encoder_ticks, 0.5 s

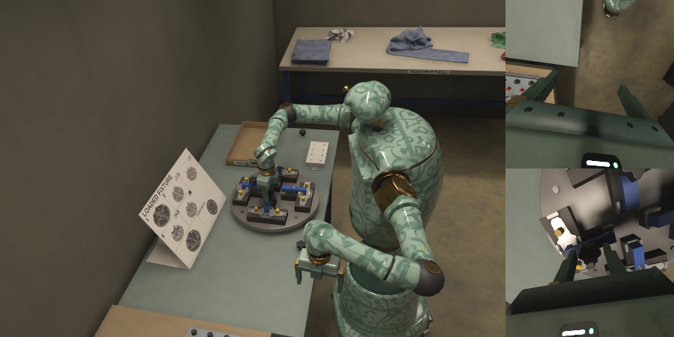R joints 96 26 -91 100 -128 108 63, 475 -82 949, 0 0 -100, -39 -92 0, 48. L joints 132 94 -107 121 -133 132 -131, 341 451 1045, 0 0 -100, -94 34 0, 110. Torso joints 303. Base. Camera 453 1275 2126, 4 -79 -61, -100 1 -9
3135,2339,1018,3180,597,3274,2763,48,3552,3123,825,3428,540,3555,560,110,303,0,0,2048

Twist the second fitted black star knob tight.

3202,2335,937,3182,686,3190,2083,48,3553,3123,828,3428,539,3560,557,110,301,0,0,2048
